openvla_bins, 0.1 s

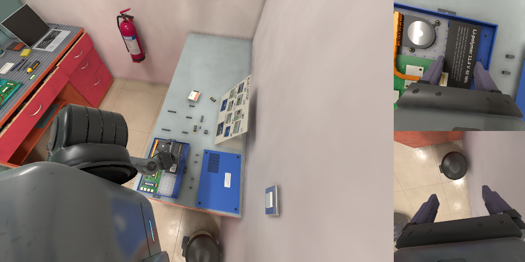R 31 623 581, 11 39 92, 98 11 -16, 94. L -133 149 957, 8 4 100, 98 17 -9, 65. Base. Head 70 63. Camera 961, 0 -46 -89

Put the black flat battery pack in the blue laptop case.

128 128 128 128 128 128 255 128 128 129 128 128 128 150 128 128 128 128 128
